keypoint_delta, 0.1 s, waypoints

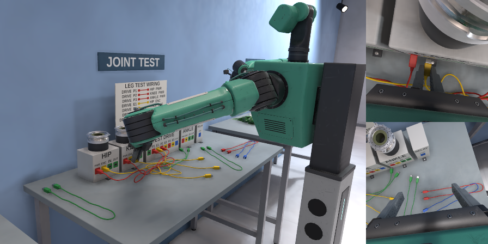R 263 244 1665, -27 93 26, 69 0 72, 110. L -204 479 1276, -30 93 21, 59 1 81, 14. Camera 537, 1 22 97, 100 -4 0

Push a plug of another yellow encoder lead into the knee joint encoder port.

R501500500 L491500505494500489510501511
